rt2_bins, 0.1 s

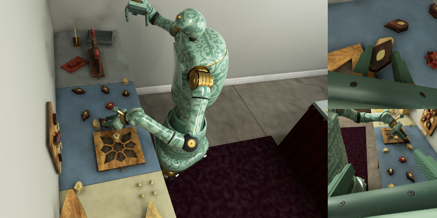R 396 -229 387, 0 92 -40, 97 10 23, 110. L 581 271 82, 74 -36 -57, -44 -90 0, 35. Base. Camera 550 1148 1161, -20 -65 -73, -98 14 14

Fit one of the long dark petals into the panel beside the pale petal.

0 128 128 128 128 128 128 0 125 143 125 128 128 137 195 128 128 128
